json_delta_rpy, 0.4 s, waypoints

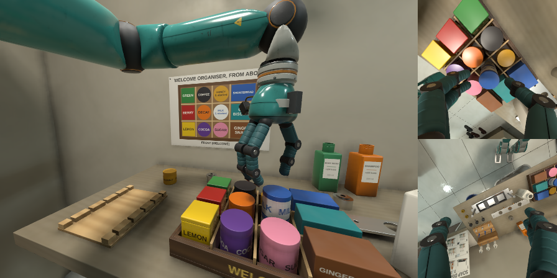R 476 -305 427, 0 1 -100, 0 100 1, 126, tips 0 -75 146, 12 74 147, -12 74 147. L 434 131 126, -1 0 -100, 90 -43 -1, 59, tips 0 39 145, 12 -38 146, -12 -37 146. Base. Head 40 8. Camera 178 59 219, 76 64 -14, 64 -77 0

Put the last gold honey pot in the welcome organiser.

{"right": {"position": {"x": 0.1, "y": 0.4, "z": -0.1}}, "left": {"position": {"x": 4.2, "y": 143.3, "z": -4.5}, "rotation": {"roll": 0.0, "pitch": 0.0, "yaw": -0.5}, "grip": 0.48, "thumb": {"thumb_x": 0.0, "thumb_y": 0.2, "thumb_z": 0.0}, "index": {"index_x": 0.0, "index_y": -0.4, "index_z": 0.0}, "middle": {"middle_x": 0.0, "middle_y": -0.4, "middle_z": 0.0}}, "base": {"forward": -0.2, "left": -0.1, "turn_left": 0.0}}
